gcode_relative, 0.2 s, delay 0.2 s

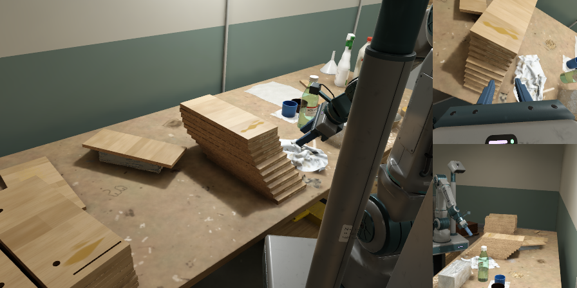R 425 116 175, 41 47 -78, 91 -30 30, 44. Camera -484 320 655, 86 4 -50, 7 -100 4

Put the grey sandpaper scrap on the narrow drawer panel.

G91 G1 X-4.9 Y-29.5 Z-32.2 A3.7 B4.5 C-4.6 S44.0
